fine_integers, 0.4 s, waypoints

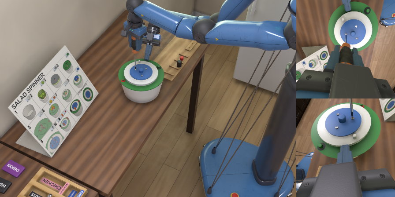R 559 -257 132, 26 78 -57, 95 -32 1, 0. L 616 -173 283, 2 -2 -100, -71 70 -2, 30. Base. Camera 651 1219 1458, -5 -67 -74, -100 6 0
55864,-25682,13214,-19360,-13981,-10206,0,61644,-17333,28257,-12106,28916,-372,2978,0,0,0

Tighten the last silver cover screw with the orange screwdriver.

55872,-25652,12684,-19435,-13982,-10103,22,61909,-17376,28232,-23856,20391,-436,35,-8,11,1
